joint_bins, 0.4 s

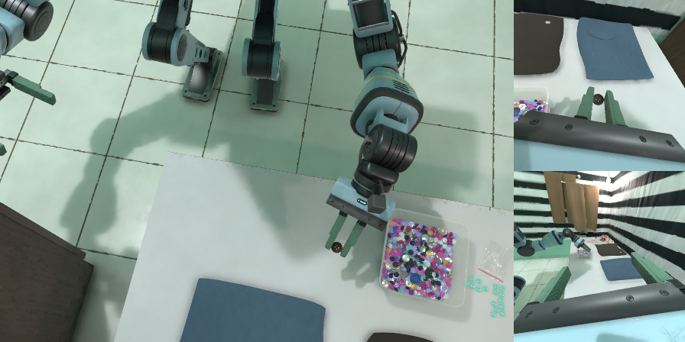R joints 63 23 7 108 102 -81 113, 564 -194 705, 24 97 -7, 94 -22 28, 110. L joints 47 20 10 109 -141 66 -20, 620 349 496, 74 -24 -63, -30 -95 1, 20. Torso joints 110. Camera 837 239 1376, -36 -7 -93, -19 98 -1

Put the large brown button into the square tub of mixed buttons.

128 128 128 128 128 128 128 255 133 147 152 104 138 137 124 0 128
